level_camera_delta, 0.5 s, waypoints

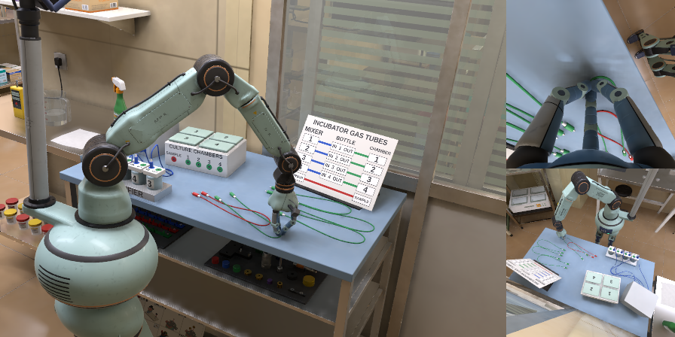R 132 880 1444, -1 100 0, -99 -1 14, 0, tips 0 -5 148, 5 4 149, -6 4 148. Base. Camera 897, 2 42 91, 100 -5 0

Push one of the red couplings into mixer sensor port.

R559501448500500500502t500512494i485490490m514491491
